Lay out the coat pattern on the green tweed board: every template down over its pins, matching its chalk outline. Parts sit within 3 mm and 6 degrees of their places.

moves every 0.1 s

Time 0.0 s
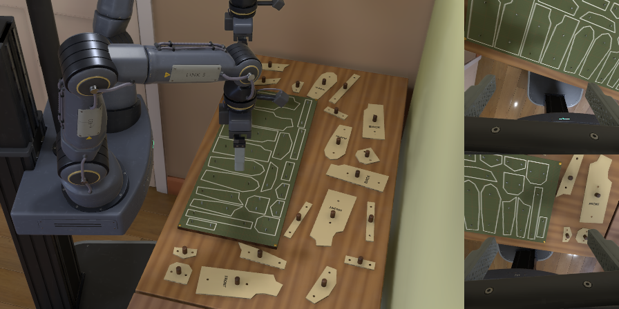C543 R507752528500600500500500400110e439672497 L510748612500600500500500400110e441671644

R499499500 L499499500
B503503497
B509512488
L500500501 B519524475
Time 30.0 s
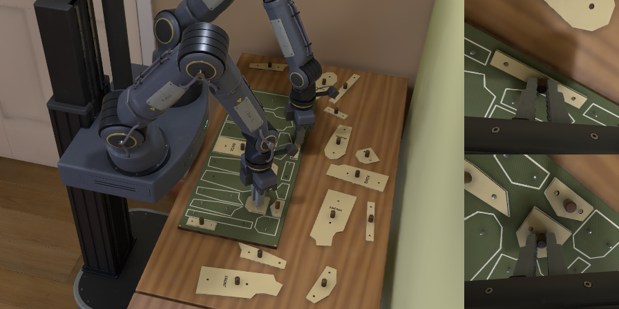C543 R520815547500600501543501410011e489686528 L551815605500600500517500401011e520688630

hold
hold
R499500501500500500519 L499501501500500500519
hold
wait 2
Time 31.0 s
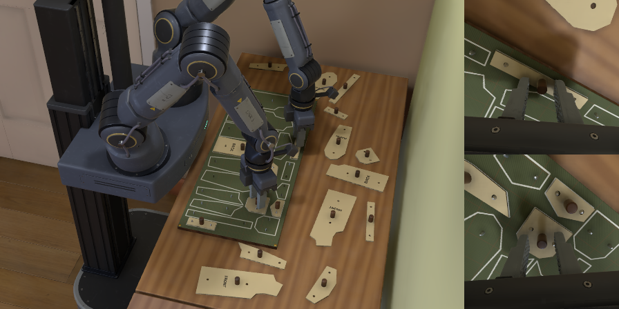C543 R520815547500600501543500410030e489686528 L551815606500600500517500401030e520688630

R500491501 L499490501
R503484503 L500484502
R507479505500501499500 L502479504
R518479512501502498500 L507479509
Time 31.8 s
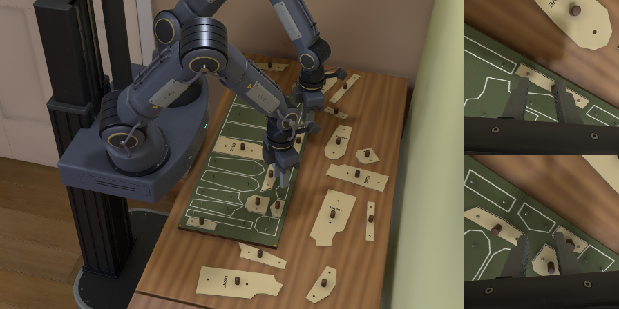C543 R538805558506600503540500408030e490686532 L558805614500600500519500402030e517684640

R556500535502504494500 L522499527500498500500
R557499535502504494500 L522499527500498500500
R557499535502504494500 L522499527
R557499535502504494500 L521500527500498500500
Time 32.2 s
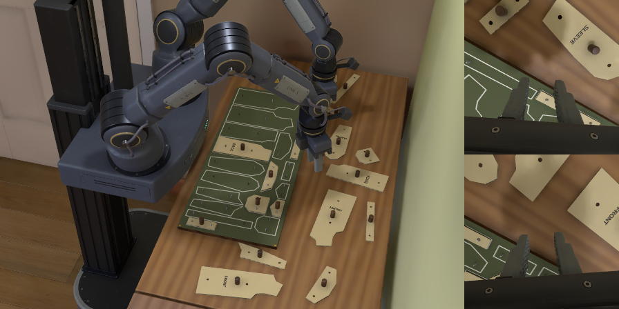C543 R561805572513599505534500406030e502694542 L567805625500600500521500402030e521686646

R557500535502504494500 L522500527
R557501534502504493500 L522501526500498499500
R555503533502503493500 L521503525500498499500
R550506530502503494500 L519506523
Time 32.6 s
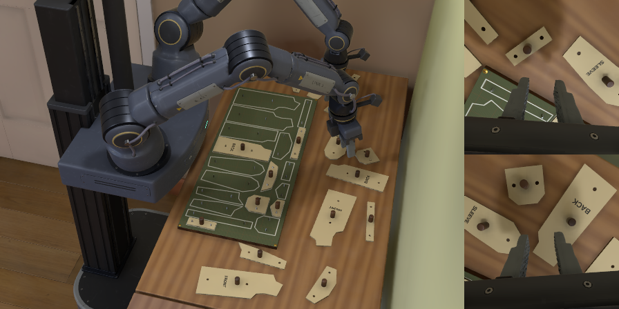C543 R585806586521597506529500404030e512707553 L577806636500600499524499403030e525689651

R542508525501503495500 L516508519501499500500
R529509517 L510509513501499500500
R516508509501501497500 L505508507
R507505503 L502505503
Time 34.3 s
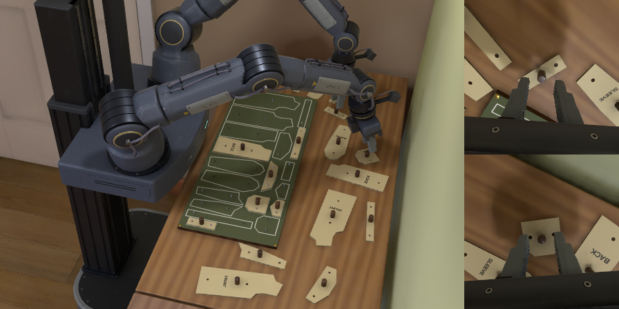C543 R599811595527596507526500403030e519720561 L582811642500600500526500403030e529694653

R498513499 L499512499
R499515499 L499514500
R498513499 L499512500
R498509499 L499509500
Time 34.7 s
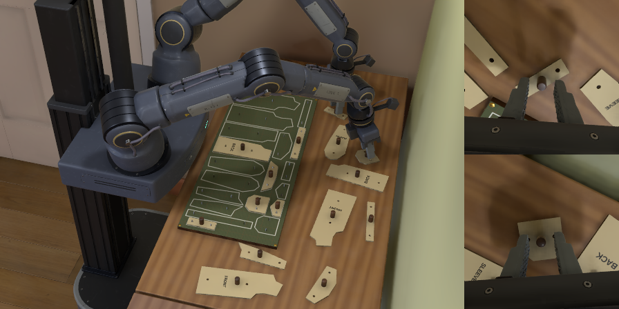C543 R599817595527596507526500403030e520723561 L582816642500600500526500403030e532697652

R499503500 L499504499
hold
hold
hold
R499499499500500500470 L499499500500499500470
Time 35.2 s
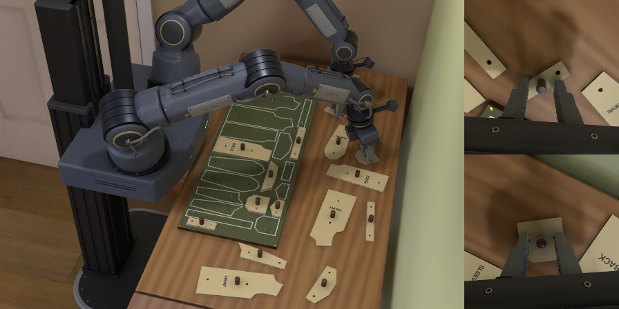C543 R599818595527596507526500403030e520724561 L582818642500600500526500403030e533698652

hold
L499499500500500500500
L499499499
hold
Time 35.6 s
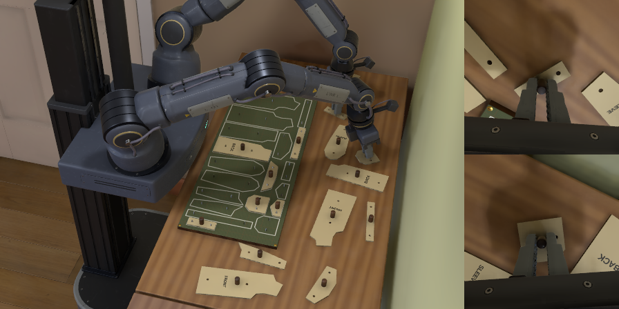C543 R599818595527596507526500403011e520724561 L582818642500600500526500403011e533698652

hold
R498496500 L499496499
R498491500 L499490499
R496482497500501500500 L497482498500501500500
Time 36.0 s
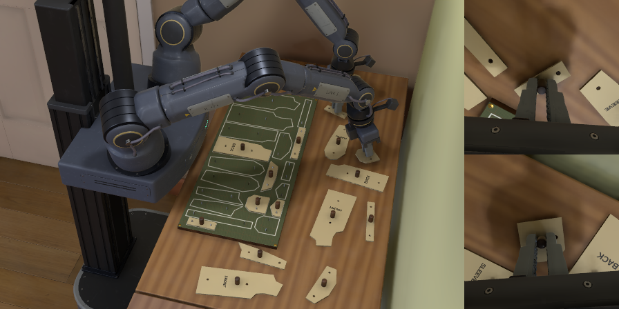C543 R599816595527596507526500403011e520723561 L582815642500600500526500403011e532697652

R493474494500502500500e495483491 L495474495500503500500
R484472486500503500500 L491473487500507500500
R474477477500505500500 L485476477500512500500
R463484466500508500500 L478484467500517500500
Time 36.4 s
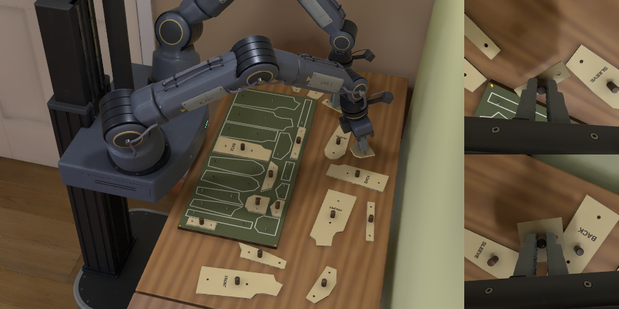C543 R591806588527596506520500402011e515711556 L578805635500600500514500401011e526691652

R454492458500510500500 L474492459500521500500e491491490
R448497453500512500500 L471498454500524500500e494495487
R446500452500512501500 L470499453500525500500
R446500453500512501500 L470499453500525500500
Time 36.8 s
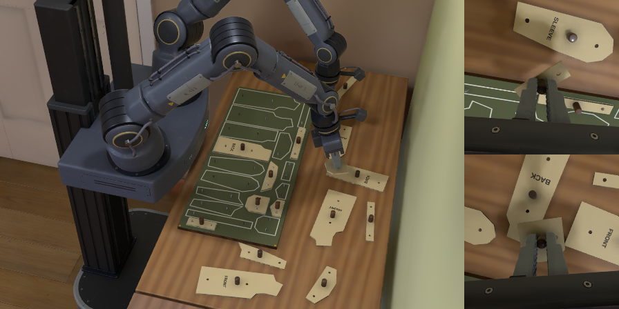C543 R570805569528596501504500400011e503695548 L566805617500600500479500402011e523688647

R445500452500512501500 L470499452500525500500
R446500453500512500500 L469499454500524500500
R446500452499512500500 L469500454500524500500
R446500452499512501500 L470500454499525500500
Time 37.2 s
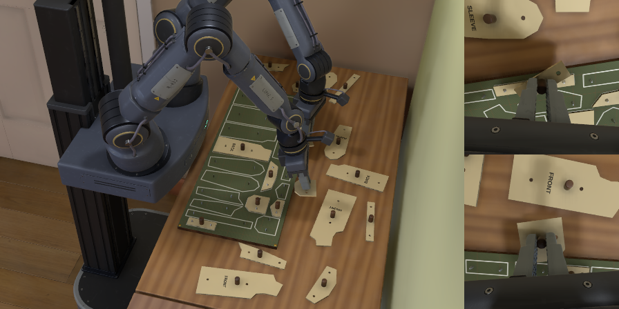C543 R548805549528596496486500401011e491684542 L554805597500600500447500416011e520687638

R446502452500512501500 L470502453499525500500
R452504458500511500500 L473503458500522500500
R459506464500509500500 L477505464500519500500
R469506473499507501500 L483506474499515500500
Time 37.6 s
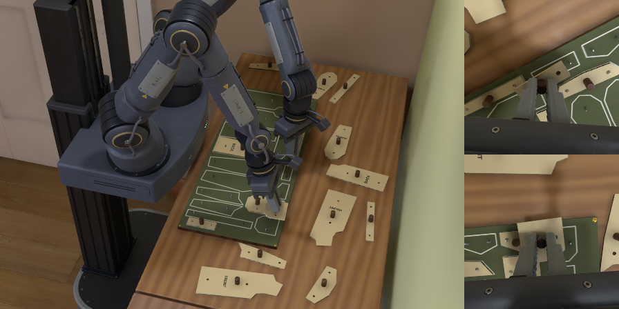C543 R530807532527596493472501404011e482679538 L544806581500600500423500436011e520689628

R480506482499505501500 L489507484499509500500
R490504493 L494505492500504500500
R495503498
L499500500
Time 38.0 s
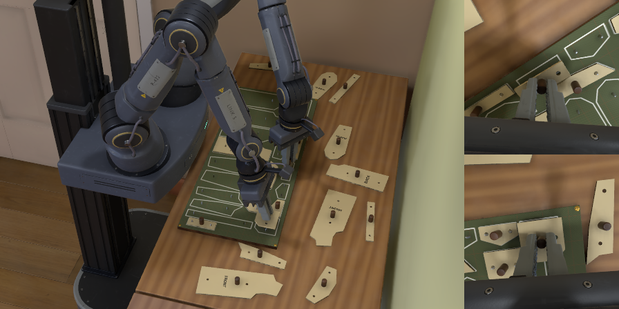C543 R526808529526596491469500405011e482679538 L542808577500600500420500440011e520691624

hold
L499500501
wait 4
R500499501 L500500502
hold
hold
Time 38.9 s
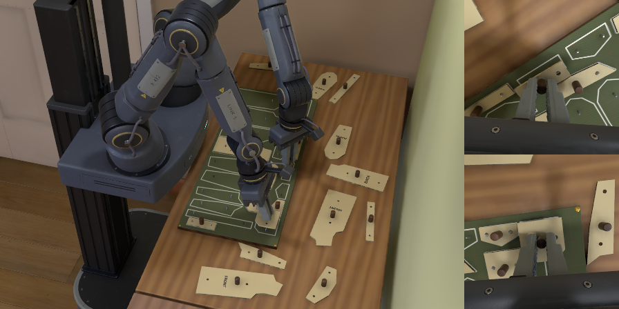C543 R526808529526596491469500405011e482679538 L542809578500600500420500440011e520691624

R499500501
hold
R499500501
R499502501 L499502501
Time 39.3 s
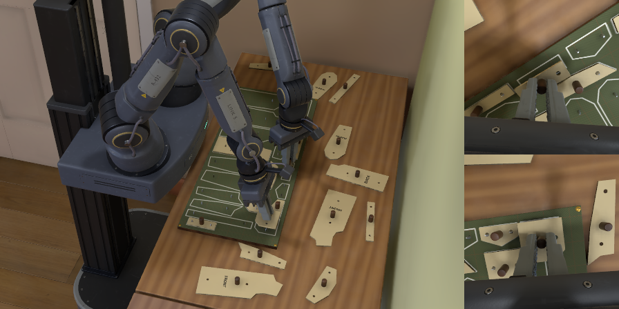C543 R526809529526596491469500405011e483679538 L542809578500600500420500440011e520691624

R499505501500500499500 L499505501
R499508501 L500509501
R499510501 L500510500
R499510501 L500510500
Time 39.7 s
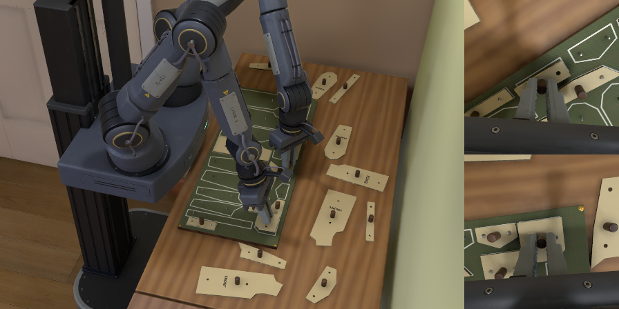C543 R526812529527596491469500405011e486681540 L542812578500600500420500440011e521692623

R499509501 L499509501500500499500
R500506501 L499506501
R500504501 L499503500
L499501500
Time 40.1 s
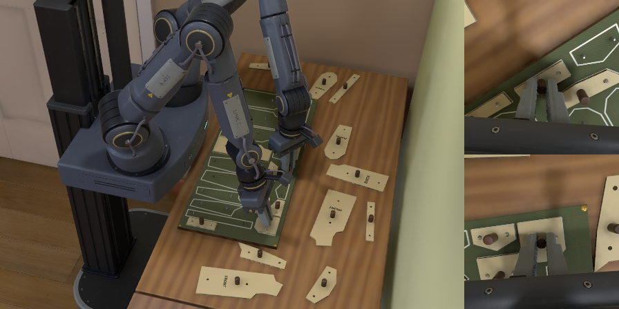C543 R526815529527596491469500405011e490683542 L542815578501600500420501440011e522694621

hold
hold
R499499500
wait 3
R500500501500500500519 L499500501500500500519
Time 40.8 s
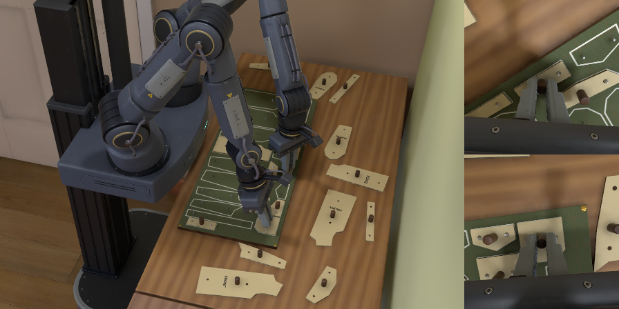C543 R526815529527596491469500405011e490683542 L542815578501600500420501440011e522694621

hold
hold
hold
R499499501
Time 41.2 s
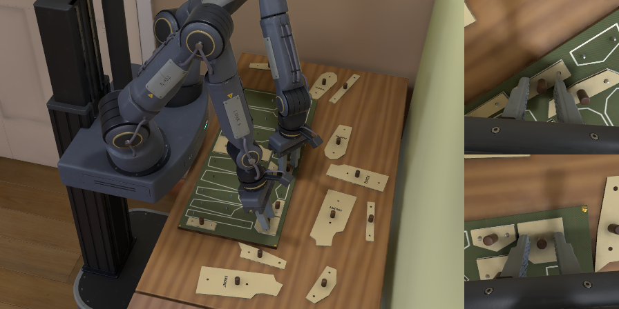C543 R526815529527596491469500405030e490683542 L542815578501600500420501440030e522694621

hold
hold
R499496500 L499496500
R499492500 L500491500
R498486499500502500500 L500484498
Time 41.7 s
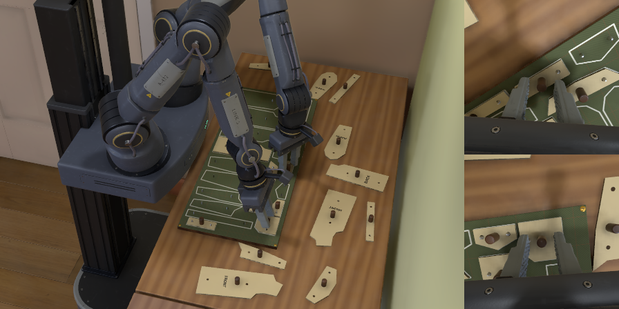C543 R526813529527596491469500405030e488682541 L542813578501600500420501440030e521693622

R498480498500505501500 L502479496
R498479495501512502500 L506479490499499499500
R497482491502519503500 L511482483498498499500
R496489486503527504500 L515489476498497499500
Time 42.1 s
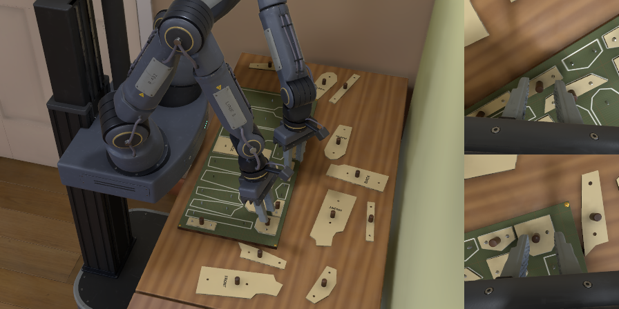C543 R525805526522597488451500413030e480678538 L546805572502600498421500439030e520691623

R495495483504532505500 L519495471498497498500
R495499481505536505500 L521499467497496498500
R494500480505538505500 L522500466497496498500
R494500480506538504500 L522500466497496498500
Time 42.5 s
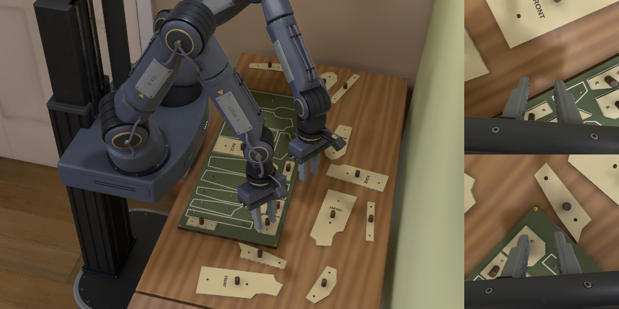C543 R524805518508599487414500450030e481678537 L555805558504600495424500435030e522697616

R494499481506537503500 L521499467497497497500
R494501481507537502500 L520500468497497497500
R494503481507537501500 L521502467497497497500
R495506483506533500500 L519506471497497498500
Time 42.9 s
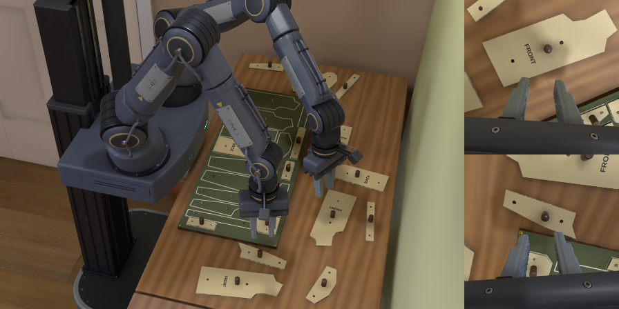C543 R521806510501600495400501500030e483681532 L564806545508599492427500431030e524705608

R496508486505528500500 L516508475497497498500
R497508491503520500500 L511509483
R498508495502512500500 L507508490499499499500
R499506498501505499500 L503506496
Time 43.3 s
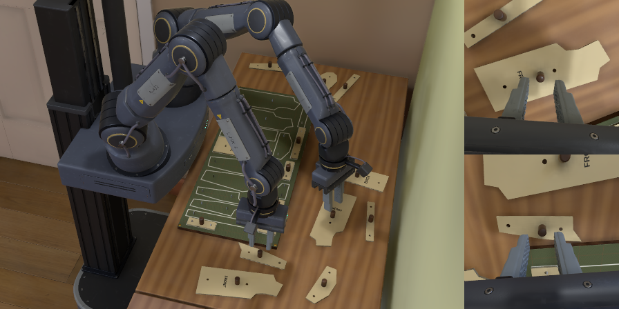C543 R521810506500600500403500526030e486684529 L568809538509599490429500429030e525713603

R499503500 L501503500
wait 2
R500499501
hold
L499500501
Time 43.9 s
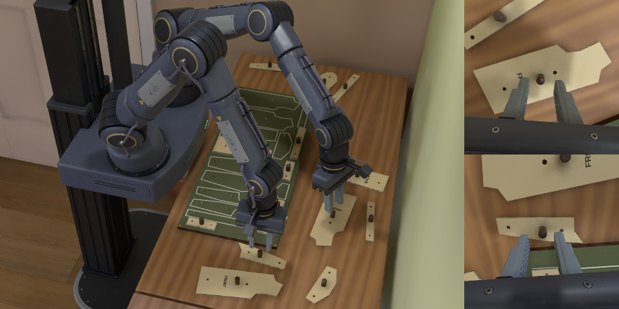C543 R521810506500600500403500526030e486684528 L568810538509599490429500429030e526714602

R499502501 L499503501
R499507502 L499507501
R499512502 L500511501
R499515501 L500515501
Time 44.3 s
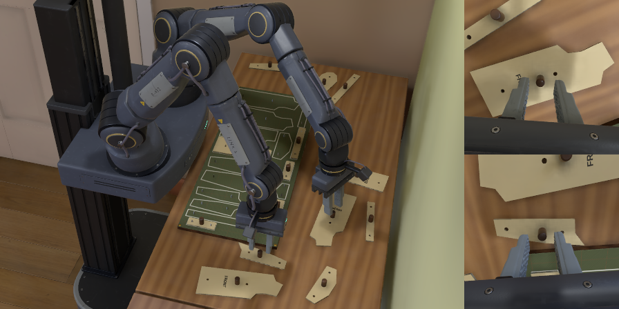C543 R520813506500600500403500526030e488686527 L568813538509599490429500429030e526716602

R499513501 L500514501
R499509501 L499510501
R499505501 L499505501
hold
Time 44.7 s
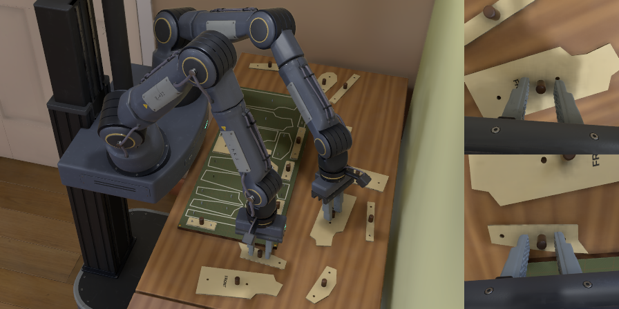C543 R520818506500600500403500526030e491689525 L568818538509599490429500429030e527718600

hold
hold
R499499501500500500470 L499499501500500499470
hold
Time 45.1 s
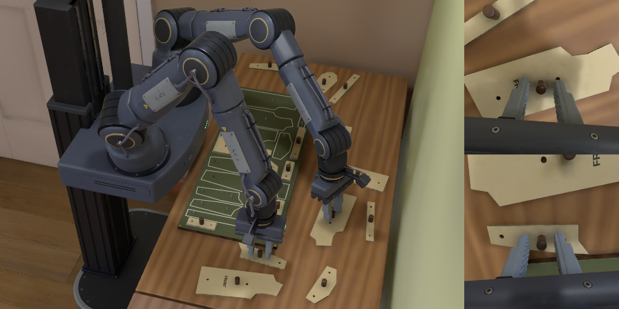C543 R520818506500600500403500526030e491689525 L568818538510599490429500429030e527718600

hold
R500499501
hold
hold
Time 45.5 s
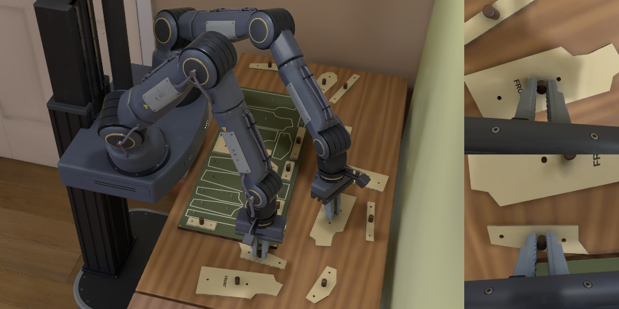C543 R520818506500600500403500526011e491689525 L568818538510599490429500429011e526718600

hold
hold
R499497501 L500497501
R499492501 L500492501
R499485502 L499485502500499500500
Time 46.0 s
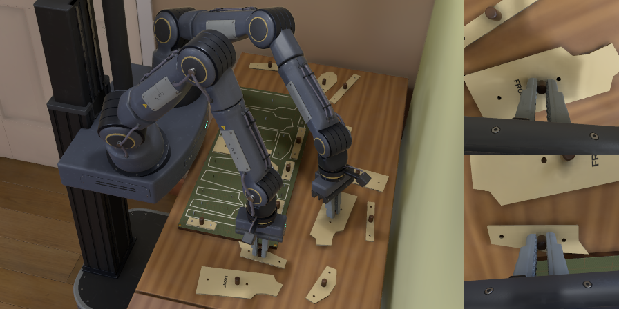C543 R520816506500600500403500526011e490688526 L568816538510599490429500429011e526718600

R499476503500497500500 L497476505500498500500
R497472506500492500500 L495472510500496500500
R495474510500484500500 L492474518500492500500
R493482514499476501500 L488482526500487500500
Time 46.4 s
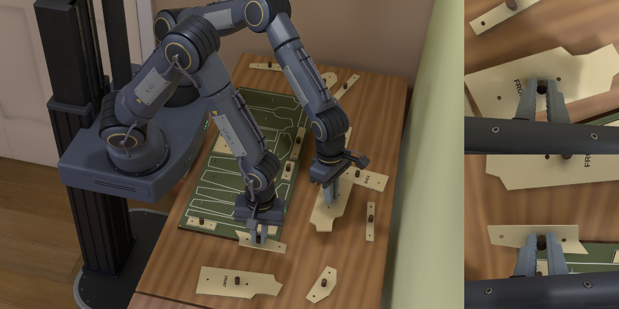C543 R519806509500600500400500510011e482682528 L566806543511599491436500423011e524709604

R492490517499468501500 L485490533500484500500
R491497520500464500500 L482496537500482501500
R490499521501461500500 L481499540500480501500
R490499522500461500500 L481499541500479500500
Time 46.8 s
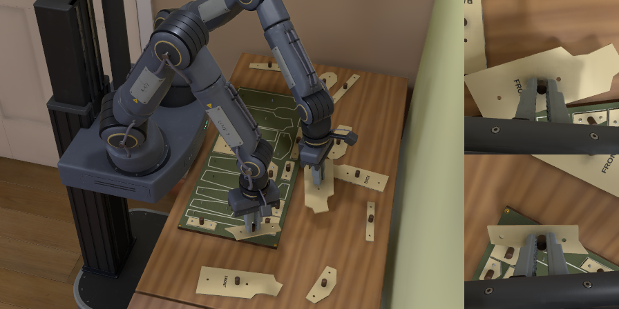C543 R516805516500600500409500459011e477679528 L559805558513599494458500409011e518697610

R489499522500460500500 L481500542500480500500
R489499522500460500500 L481500542500480500500
R490500521500461500500 L481500541500480500500
R491500521500462500500 L481499540500480500500
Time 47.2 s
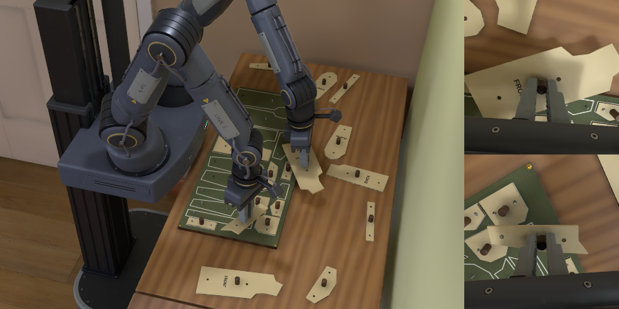C543 R511805525500600500446500416011e474677527 L551805575514599497486499401011e511688615

R490499522500461500500 L481499541500480501500
R489499522500461500500 L481499540500480501500
R489499522500460500500 L480500541501480500500
R490499521500461500500 L481500540501480500500
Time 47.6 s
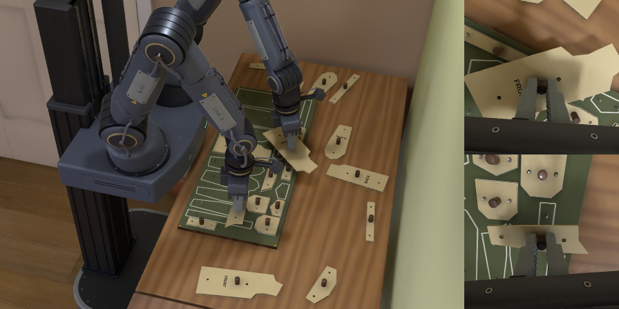C543 R507805534500600500499500400011e472677527 L543805591514599502515500401011e505682619

R490499521500461500500 L481499540500480500500
R490500521500461500500 L481499541500480500500
R489500521500461500500 L481499541500480500500
R489500521500460501500 L480500541500479500500
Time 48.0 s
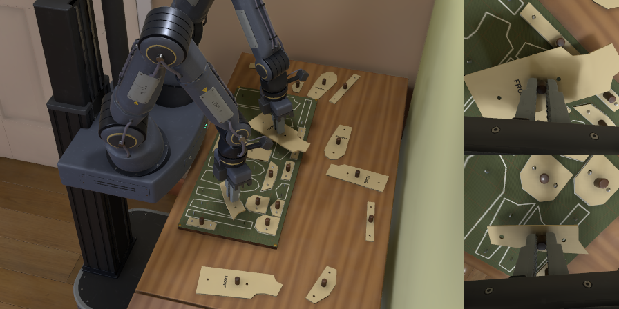C543 R503805542500600500553500415011e471676527 L536805607513599505542499409011e499677623

R490499521500460500500 L480500541500479500500
R490500521500461500500 L481500540500480500500
R489501521501462500500 L481501540500481500500
R490503520500464500500 L482503537501482501500
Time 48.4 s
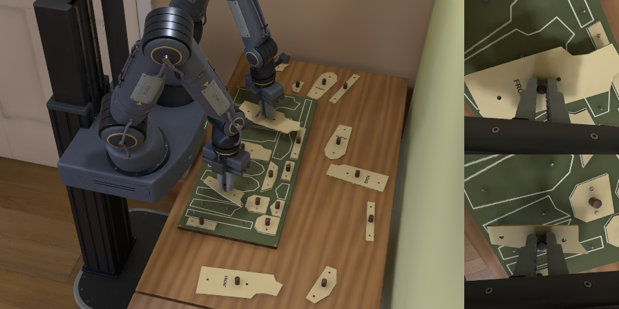C543 R499805550499600500590501456011e472677527 L528805624511599508566499425011e495674628

R491505517500468500500 L484505533501483501500
R493507513500475500500 L488506525500487500500
R495507509500484500500 L492506517500492500500
R497505505500491500500 L495505510500496500500
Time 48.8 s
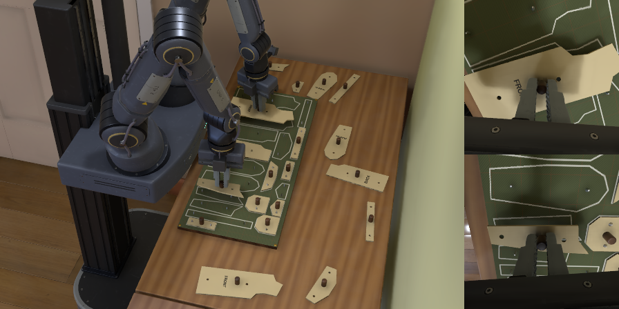C543 R497808555499600499599500487011e477678529 L524808633509599510578500437011e496674629

R498503502 L498504504
R499502500500499500500 L499502501
hold
hold
hold
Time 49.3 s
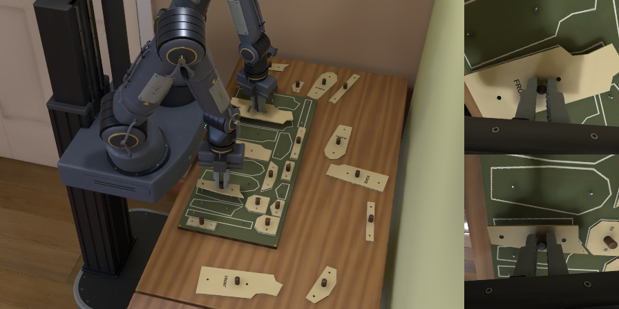C543 R497809555499600499599501489011e478679530 L524809634508599510578500438011e498675629

R499502501 L499502500500499500500
R498505501e508504500 L499505500
R498508501e511506501 L499508500
R498510500e513506505 L499510500501500500500
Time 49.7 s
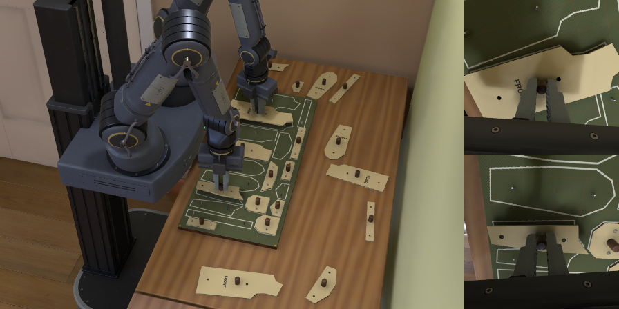C543 R497811556499600500599501489011e481680530 L524811634508599510579500438011e500677627

R499510500e513505508 L499510500
R499508500e511505508 L499508501
R500506500e508504506 L499506501
R499504501e506503505 L499504500
